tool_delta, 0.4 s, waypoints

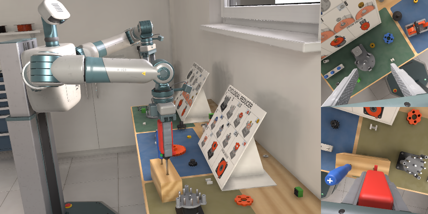R -10 446 1047, 0 100 0, 21 0 -98, 42. L -71 354 1871, 6 100 -3, -31 -1 -95, 84. Base. Camera 606, -2 28 96, 100 6 0

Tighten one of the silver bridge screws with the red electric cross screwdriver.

R522495444500500499478 L525591594490515554499 B500500500
